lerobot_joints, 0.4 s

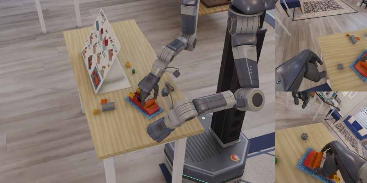R joints -53 10 11 94 -17 -70 24, 415 38 57, 0 0 -100, 95 31 0, 39, tips 15 10 124, 15 83 125, 6 45 63, -10 42 56, -22 42 51. L joints 69 39 -62 81 62 -81 8, 478 270 112, -27 -50 -82, -95 0 31, 12, tips 15 -28 124, 15 -66 125, 6 -43 74, -10 -40 66, -21 -39 60. Torso joints 570. Base. Camera 861 1092 1111, -26 -71 -66, -93 36 -2
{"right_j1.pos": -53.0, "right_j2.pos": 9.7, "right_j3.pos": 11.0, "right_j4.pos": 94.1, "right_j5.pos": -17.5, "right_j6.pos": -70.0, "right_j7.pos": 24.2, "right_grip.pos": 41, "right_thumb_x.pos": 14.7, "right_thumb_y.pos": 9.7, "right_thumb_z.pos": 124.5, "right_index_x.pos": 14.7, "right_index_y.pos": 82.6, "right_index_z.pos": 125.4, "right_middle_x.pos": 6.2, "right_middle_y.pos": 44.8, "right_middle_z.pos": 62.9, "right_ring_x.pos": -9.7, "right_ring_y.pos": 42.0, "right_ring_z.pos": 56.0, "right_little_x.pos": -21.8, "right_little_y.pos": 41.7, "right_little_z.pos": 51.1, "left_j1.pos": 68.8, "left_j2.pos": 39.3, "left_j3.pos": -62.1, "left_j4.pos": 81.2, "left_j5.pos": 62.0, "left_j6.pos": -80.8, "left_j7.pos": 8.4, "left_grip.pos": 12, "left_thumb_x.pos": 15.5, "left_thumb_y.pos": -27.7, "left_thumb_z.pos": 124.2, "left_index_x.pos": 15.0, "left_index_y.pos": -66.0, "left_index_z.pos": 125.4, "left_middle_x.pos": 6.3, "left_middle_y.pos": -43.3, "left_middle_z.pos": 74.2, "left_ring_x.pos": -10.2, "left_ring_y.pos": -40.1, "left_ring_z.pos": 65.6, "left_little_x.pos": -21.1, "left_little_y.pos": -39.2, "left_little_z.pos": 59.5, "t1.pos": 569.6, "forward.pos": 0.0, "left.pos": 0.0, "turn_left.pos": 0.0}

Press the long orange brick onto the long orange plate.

{"right_j1.pos": -53.1, "right_j2.pos": 9.2, "right_j3.pos": 10.8, "right_j4.pos": 92.7, "right_j5.pos": -17.7, "right_j6.pos": -68.3, "right_j7.pos": 24.9, "right_grip.pos": 25, "right_thumb_x.pos": 16.0, "right_thumb_y.pos": 29.3, "right_thumb_z.pos": 122.5, "right_index_x.pos": 16.4, "right_index_y.pos": 62.9, "right_index_z.pos": 123.3, "right_middle_x.pos": 6.2, "right_middle_y.pos": 44.9, "right_middle_z.pos": 63.0, "right_ring_x.pos": -9.9, "right_ring_y.pos": 41.5, "right_ring_z.pos": 56.2, "right_little_x.pos": -21.2, "right_little_y.pos": 41.0, "right_little_z.pos": 51.7, "left_j1.pos": 68.7, "left_j2.pos": 39.4, "left_j3.pos": -62.0, "left_j4.pos": 81.0, "left_j5.pos": 62.1, "left_j6.pos": -80.7, "left_j7.pos": 8.4, "left_grip.pos": 12, "left_thumb_x.pos": 15.7, "left_thumb_y.pos": -27.9, "left_thumb_z.pos": 124.2, "left_index_x.pos": 14.8, "left_index_y.pos": -65.6, "left_index_z.pos": 125.4, "left_middle_x.pos": 6.6, "left_middle_y.pos": -43.7, "left_middle_z.pos": 73.8, "left_ring_x.pos": -10.2, "left_ring_y.pos": -40.1, "left_ring_z.pos": 65.8, "left_little_x.pos": -21.5, "left_little_y.pos": -39.1, "left_little_z.pos": 58.9, "t1.pos": 569.4, "forward.pos": -0.1, "left.pos": -0.2, "turn_left.pos": 0.0}
